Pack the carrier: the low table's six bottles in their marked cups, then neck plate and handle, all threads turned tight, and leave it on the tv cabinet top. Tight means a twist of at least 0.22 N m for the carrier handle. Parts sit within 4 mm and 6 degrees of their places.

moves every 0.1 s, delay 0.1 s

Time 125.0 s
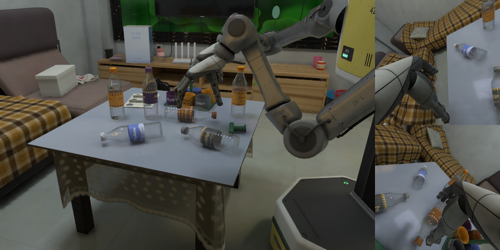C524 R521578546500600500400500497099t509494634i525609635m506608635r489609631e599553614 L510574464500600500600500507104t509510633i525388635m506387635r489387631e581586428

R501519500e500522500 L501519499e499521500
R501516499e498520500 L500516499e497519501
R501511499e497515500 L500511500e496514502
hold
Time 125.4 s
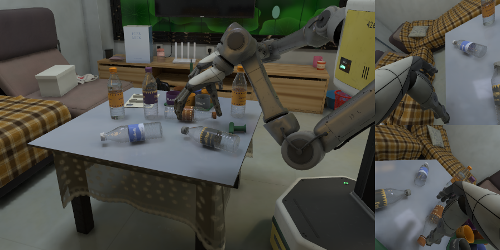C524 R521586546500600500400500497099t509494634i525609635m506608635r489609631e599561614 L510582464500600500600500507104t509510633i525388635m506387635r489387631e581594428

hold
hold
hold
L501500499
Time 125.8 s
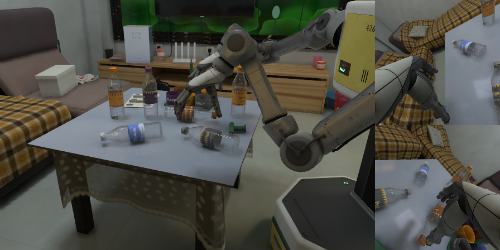C524 R521587546500600500400500497099t509494634i525609635m506608635r489609631e598563614 L510583465500600500600500507104t509510633i525388635m506387635r489387631e580596429

R500500500500499500500t500502500i500497500m500498500r500498500
R499501504500495500500i500498500m500499500r500496500
R498503509500489500500t500511502i500494502m500496501
R497505514500482501500t500501500i500498500m500498500r500499500
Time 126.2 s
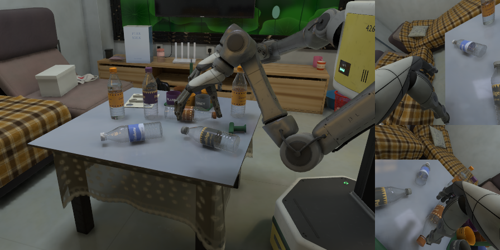C524 R520587547500600500400500492095t510496634i524606635m506607635r489606631e599562614 L510583464500600500600500507104t509510633i525388635m506387635r489387631e580596429

R498507518500477500500t500504500i500497500r500499500
R500506520500475500500t500512501i500493501m500497500
R501505521500474500500t500498499i500501499m500499500
R501505520499474501500i500503499
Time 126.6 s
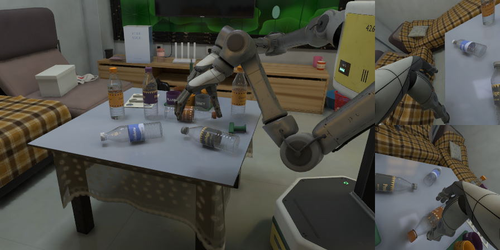C524 R520590555500600501410501456080t511505635i524600637m506604636r489605631e610551622 L510583465500600500600500507104t509510633i525388635m506387635r489387631e580596429

R500504517499475501500m500501500
R497504514500475500500
R494504510500474500500
R489504506500474500500
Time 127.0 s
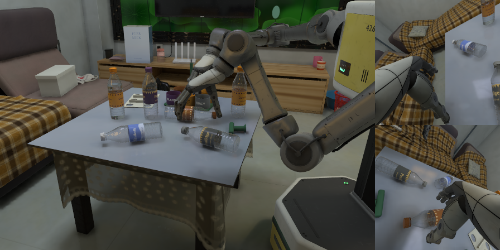C524 R518593562500600500432500427091t510497633i524605635m506604636r489605631e610543624 L510583464500600500600500507104t509510633i525388635m506387635r489387631e580596429

R485505502500474500500
R481505498500474500500
R479506496500475500500
R479506495500477501500
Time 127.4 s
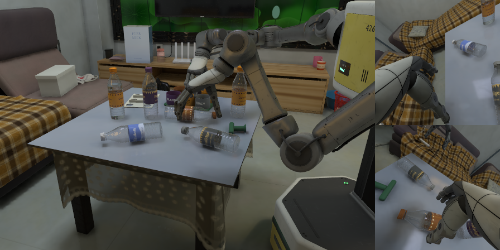C524 R511595562500600499463500407091t510497633i524605635m506604636r489605631e598548619 L510583465500600500600500507104t509510633i525388635m506387635r489387631e580596429

R482508495501481501500
R489511496501488500500
R496511498
R500507499
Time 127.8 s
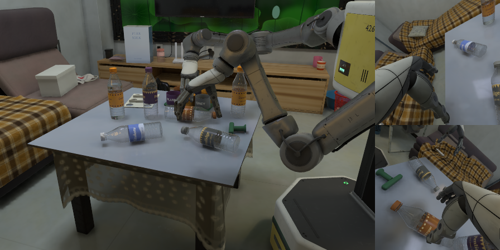C524 R505599560500600500481500402091t510497633i524605635m506604636r489605631e590551614 L510583465500600500600500507104t509510633i525388635m506387635r489387631e580596429

R500502500500500501500
hold
hold
R501508500t501504500i500497500m500498500r500498500
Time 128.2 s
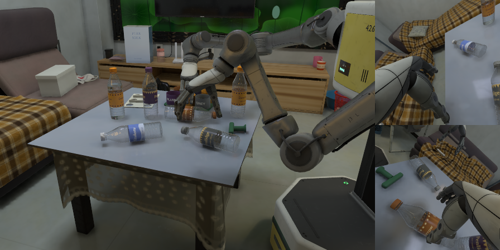C524 R505601560500600499481499402091t510497633i524605635m506604636r489605631e589553613 L510583465500600500600500507104t509510633i525388635m506387635r489387631e580596429

R502519500t501506500i500494500m500495500r500495500
R502528500t501506500i500494500r500495500
R501531499501501500500t501506500i500494500m500495500r500495500
R501530500t501506501i500494501m500495500r500495500
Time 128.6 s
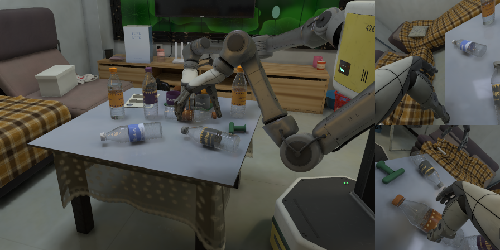C524 R505611561500600500481500402078t511504633i524598635m506599635r489600631e590558612 L510583465500600500600500507104t509510633i525388635m506387635r489387631e580596429

R502525500t501506501i500494501m500495500r500495500
R502517500t501505500i500495500m500495500r500495500
R501510499m500495500r500495500
R501504499t500503500i500497500m500495500r500495500
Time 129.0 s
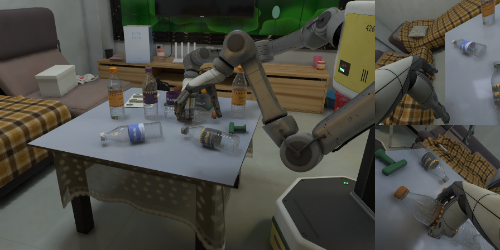C524 R506619561500600500480500402066t512510634i524591636m506594636r489594631e590561611 L510583465500600500600500507104t509510633i525388635m506387635r489387631e580596429

Rt501504500i501495500m500495500r500495500
Rt500500501m500495500r500495500
Rt500503500i500500499m500499500r500495500
Rt501511499i499498499m500499499r500499500
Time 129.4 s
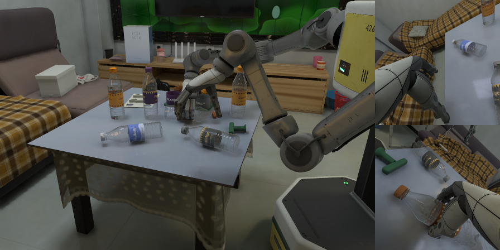C524 R506620561500600500480500402063t512509634i525588635m506588636r489588631e590562610 L510583465500600500600500507104t509510633i525388635m506387635r489387631e580596429

Rt501519498i499495500m500498499r500499500
Rt501519498i500492500m500496499
Rt501518498i500488499m500493499
R500497499t501517498m500492499r500497500
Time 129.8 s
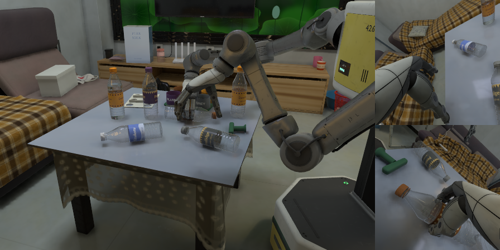C524 R506620561500600500480500402058t513515634i525588635m506589635r489589631e591562610 L510583465500600500600500507104t509510633i525388635m506387635r489387631e580596429

R500487499t500516498
R500474500499500500500t500517498r500497500
R501459501496503499500t500517498
R501448501492507498500t500517498r500497500
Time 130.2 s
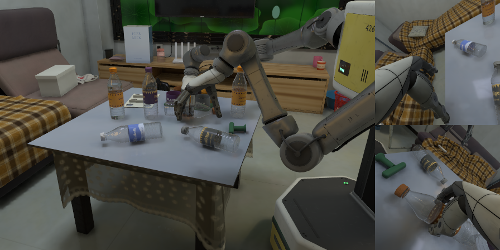C524 R506614561500600499480499402056t513515634i525586635m507587635r489588631e590560611 L510583465500600500600500507104t509510633i525388635m506387635r489387631e580596429

R500442502487512497500t500517498
R500441502483516496500t500517498
R500441503481518495500t500517498
R501442503480518494500t500517498e516485512
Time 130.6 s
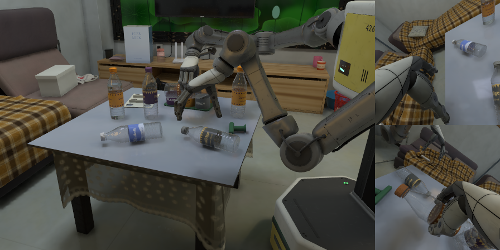C524 R505590561502598480462482409055t513515634i525586635m507587635r489587632e594552616 L510583465500600500600500507104t509510633i525388635m506387635r489387631e580596429

R501443505479518495500t500517498e518485512
R500446508479519495500t500517498
R498452514479519495500t500517498m500496500
R497461520479519494500t500517498r500497499
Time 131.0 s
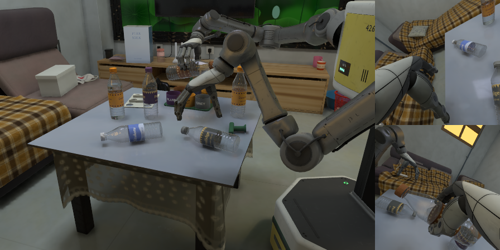C524 R505567563500588453439463430055t513515634i525586635m507587635r489587632e602546621 L510583465500600500600500507104t509510633i525388635m506387635r489387631e580596429

R495471529479519494500t500517497
R493479536480519495500t499517497m500495499
R490487545480519495500t499517497e516508503
R488494551480518495500t499517498e512512500
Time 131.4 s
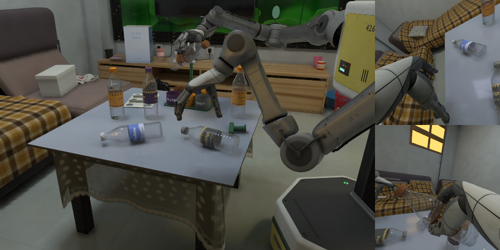C524 R502555574490572431421452462055t513515634i525586635m507587635r489587631e611545624 L510583465500600500600500507104t509510633i525388635m506387635r489387631e580596429

R487500555480518495500t499517498e508516498
R487502556480519495500t499517498e506517497
R487503557480519495500t499517497e504514497
R487502557480519495500t499517497
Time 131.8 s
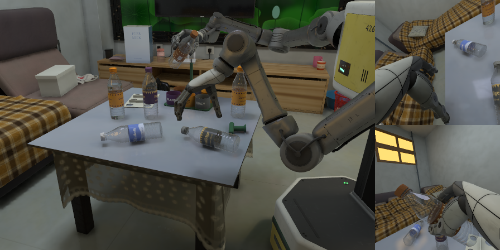C524 R496554597474551418412452498055t513515634i525586635m507587635r489587631e615550624 L510583465500600500600500507104t509510633i525388635m506387635r489387631e580596429

R487502556480519495500t499517497
R488503555481519495500t499517498
R488505553481519495500t499517498
R489508549480519495500t499517498
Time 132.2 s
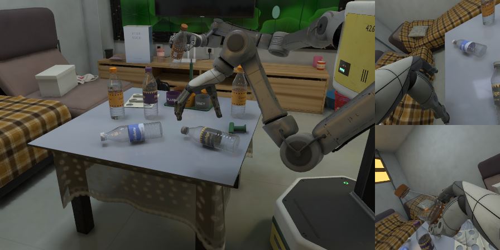C524 R489555623453527416414465537055t513515634i525586635m507587635r489587631e615555623 L510583465500600500600500507104t509510633i525388635m506387635r489387631e580596429

R491515542480519495500t499517498
R493523534481519495500t499517498
R495531525481519495500t498517498
R498537516481518495500t498517498r500498500
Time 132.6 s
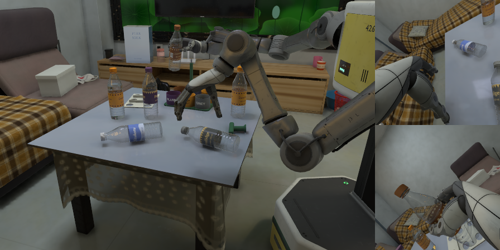C524 R486561637435510424424482563055t513515634i525586635m507587635r489587631e616558622 L510583465500600500600500507104t509510633i525388635m506387635r489387631e580596429

R506539504485515496500t498517497e516523494
R512536495490510497500t498517497e520523493
R515526491495506498500t498517497
R514515491t498517498
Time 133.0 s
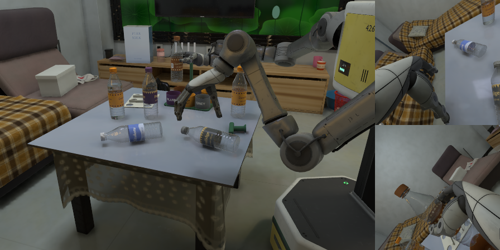C524 R488576640423500436436499577055t513515634i525586635m507587635r489587631e623566620 L510583465500600500600500507104t509510633i525388635m506387635r489387631e580596429

R509506494t498517498
Rt498517498
R501499499t498517498
R501499499t498517497
Rt498517497
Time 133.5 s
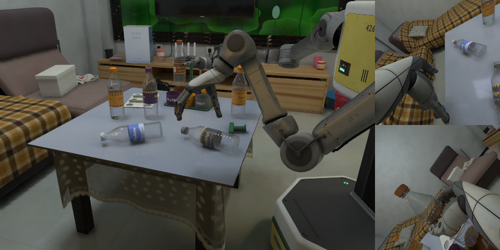C524 R491579638422500437437500578055t513515634i525586635m507587635r489587631e627568619 L510583465500600500600500507104t509510633i525388635m506387635r489387631e580596429

R503500499t498517497
R504503498t498517498
R504509498t497517498
R502514499t497517498
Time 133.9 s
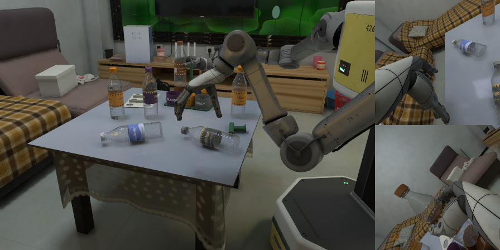C524 R491581638422500437437500578055t513515634i525586635m507587635r489587631e628569619 L510583465500600500600500507104t509510633i525388635m506387635r489387631e580596429

R501519499t497517498
R500521499t497517497
R500522499t497517497
R501520499t497517497
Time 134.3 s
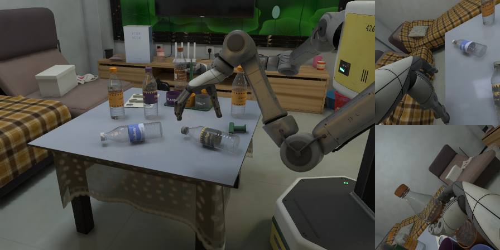C524 R491590638422500437437500578055t513515634i525586635m507587635r489587631e625578614 L510583465500600500600500507104t509510633i525388635m506387635r489387631e580596429

R501518500t497517498
R501513500t497517498
R501508499t497517498
R501503499t497517497
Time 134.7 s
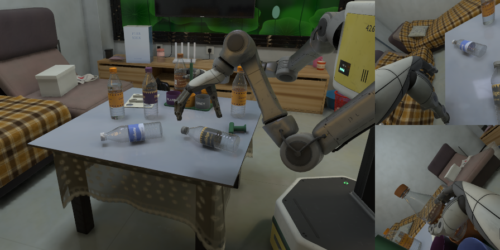C524 R492597638422500437437500578055t513515634i525586635m507587635r489587631e623582610 L510583465500600500600500507104t509510633i525388635m506387635r489387631e580596429

Rt497517497
R501499500501500500500t497517497
Rt497517497
Rt496517498
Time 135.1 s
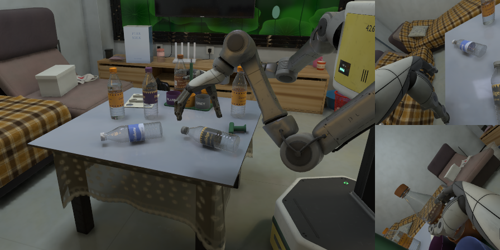C524 R492597638422500437437500578055t513515634i525586635m507587635r489587631e623583610 L510583465500600500600500507104t509510633i525388635m506387635r489387631e580596429

Rt497512499i500494500m500497500
R500498499t499504500i500498500m500499500r500499500
Rt500500499i500501500m500501500r500501500
R501497499t500500499
Rt500501500i500501500m500501500r500501500
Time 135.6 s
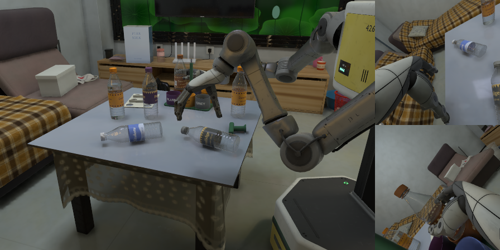C524 R491597638422500437437500578058t512513634i525587635m507587635r489587631e623583610 L510583465500600500600500507104t509510633i525388635m506387635r489387631e580596429

Rt500501500i500501500m500501500r500501500
Rt500499500i500503500m500503500r500503500
Rt499495500i500507500m500507500r500508500
R502498500t498491500i500510500m500510500r500510500
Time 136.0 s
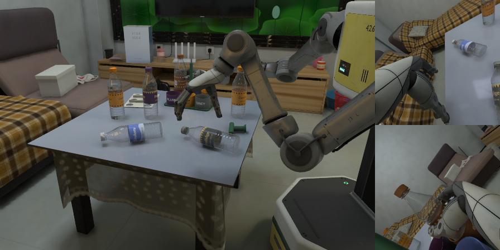C524 R492597638422501437437500578063t512511633i525590635m507590635r489591631e623583610 L510583465500600500600500507104t509510633i525388635m506387635r489387631e580596429

R508496505t498489500i500510500m500510500r500510500
R515492511t498490500i500510500m500510500r500510500
R522486517t498491500i500510500m500510500r500510500e515490509
R526479520t499493500e518486512
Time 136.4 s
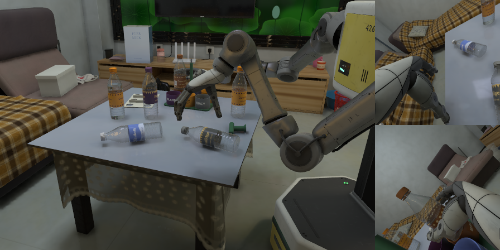C524 R495595641422501437437500578089t510499634i525604635m507603636r489604631e628581612 L510583465500600500600500507104t509510633i525388635m506387635r489387631e580596429

R522470517e518481514
R515462510t500499500e516476516
R507455504e513471518
R503452501e510467518
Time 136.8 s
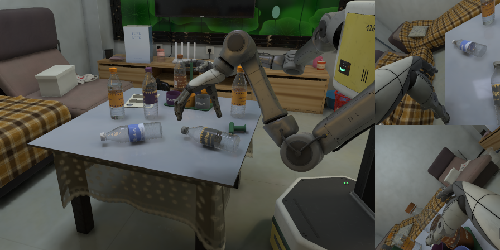C524 R503583647422501437437500578099t509493634i525609635m507609636r489609631e636570619 L510583465500600500600500507104t509510633i525388635m506387635r489387631e580596429

R501450499
R501450499
R501453499
R500458499
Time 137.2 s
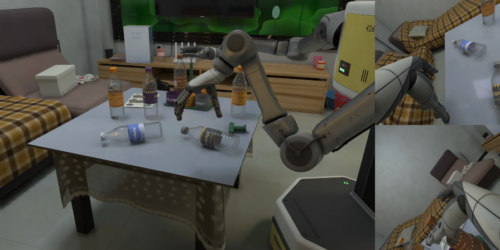C524 R503563647422501437437500578099t509494634i525609635m507609636r489609631e639555625 L510583465500600500600500507104t509510633i525388635m506387635r489387631e580596429

R500468499
R501477499
R502488500
hold
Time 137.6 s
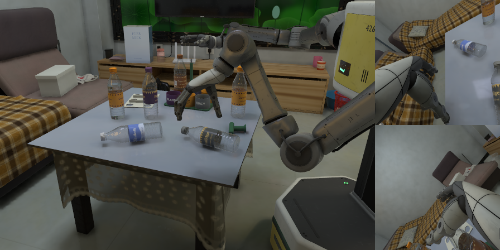C524 R503552647422501437437500578099t509494634i525609635m507609636r489609631e640547627 L510583465500600500600500507104t509510633i525388635m506387635r489387631e580596429

hold
hold
B503503499
B512511496
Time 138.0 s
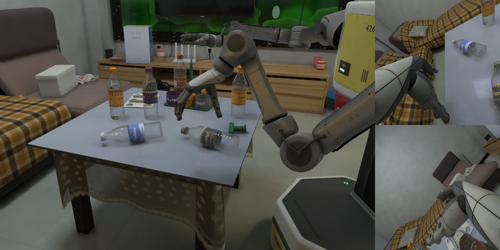C524 R503551647422501437437500578099t509494634i525609635m507609636r489609631e640547627 L510583465500600500600500507104t509510633i525388635m506387635r489387631e580596429

R500498498 B524523492
B534532489
B538537487
B537535488
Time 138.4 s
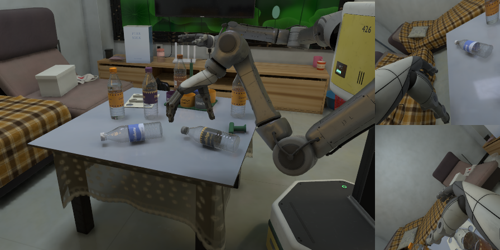C524 R499551642421500439439500579099t509494634i525609635m507609636r489609631e635546619 L502583459500600500600500505104t509510633i525388635m506387635r489387631e571596421

B529528490
B518517494
hold
hold
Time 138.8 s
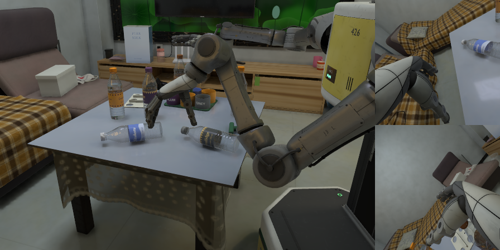C524 R492551633419501441441500581099t509494634i525609635m507609636r489609631e628547607 L490583450501600500600499502104t509510633i525388635m506387635r489387631e558596412

hold
hold
hold
hold
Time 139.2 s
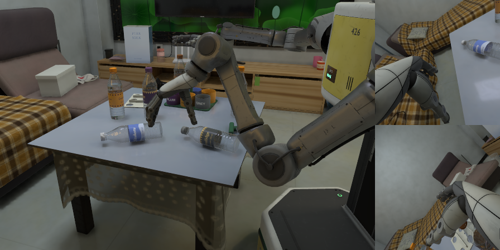C524 R492551634419500441441500581099t509494634i525609635m507609636r489609631e628547607 L490583451500600500600500502104t509510633i525388635m506387635r489387631e558596412

hold
R491498497504498498500t500501500i499498500m500499500r500499500
R480498494510495496500t500503501i499497501
R467497491515492493500t500508501i500495501m500498500
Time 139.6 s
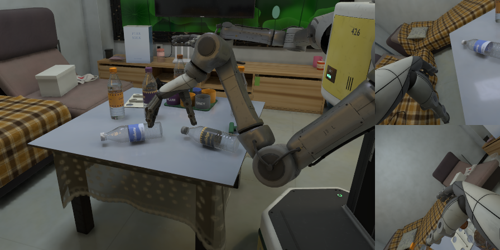C524 R491552633420502440440499580098t509494634i525608635m507609636r489609631e627546607 L490583451500600500600500502104t509510633i525388635m506387635r489387631e558596412

R461497488519490491500t500501500i501500500m500499500
R460496485522489490500t500498499i500501499
R463496482523489490500
R469496479523489490500
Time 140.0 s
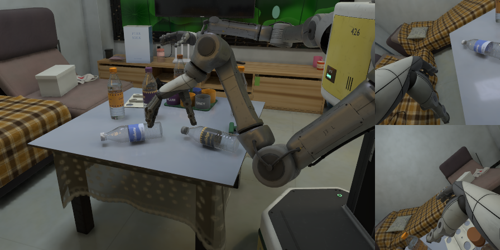C524 R476552629430527433429487569093t510497634i525606636m507607636r489608631e610541608 L490583451500600500600500503104t509510633i525388635m506387635r489387631e558596412

R475496475523489490500
R482497471523489489500e474478496
R487496468523489489500e477477497
R492497464523488490500e482478497
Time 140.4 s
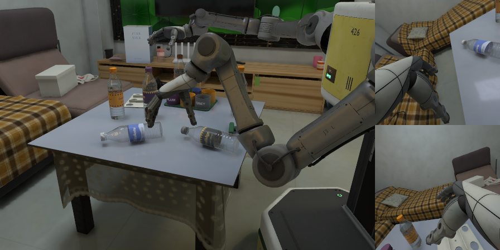C524 R465553619448557437416480551096t510495633i525607635m507607636r489608631e596533607 L490583451500600500600500502104t509510633i525388635m506387635r489387631e558596412

R495498460522488490500e487482497
R498497456522488490500
R500499454522488490500
R500499452523488490500
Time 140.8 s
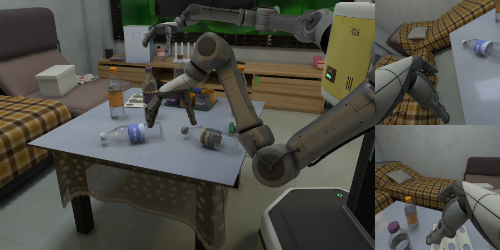C524 R463554602470584454405481526096t510495633i525607635m507607636r489608631e589523605 L490583451500600500600500503104t509510633i525388635m506387635r489387631e558596412

R498499451523488490500
R494499450522488490500
R491501450521488491500
R489503454520489491500
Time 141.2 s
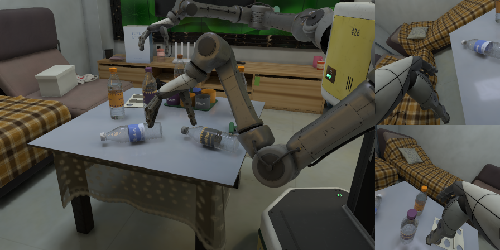C524 R462555583489597480401490505096t510495633i525607635m507607636r489608631e578523601 L490583451500600500600500503104t509510633i525388635m506387635r489387631e558596412

R490504462517491493500
R493507476510494495500
R498511489504497498500
R500509497
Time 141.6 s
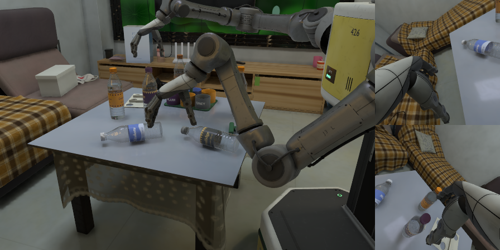C524 R459557571499600499400499494096t510495633i525607635m507607636r489608631e569524596 L490583451500600500600500502104t509510633i525388635m506387635r489387631e558596412

R501503499
hold
hold
hold
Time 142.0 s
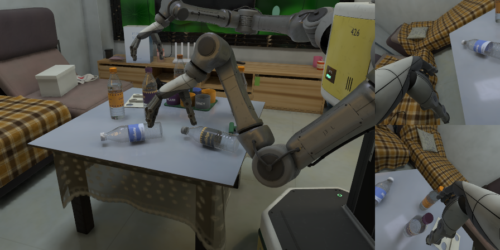C524 R459560571500600500400500493096t510495633i525607635m507607636r489608631e568526596 L490583451500600500600500502104t509510633i525388635m506387635r489387631e558596412

R501510500t500503500i500497500m500499499r500498500
R501522500t501506500i500493500m500496499r500495500
R501532499t501506500m500495500r500495500
R501536500501500500500t501506500i500494500m500494500r500495500
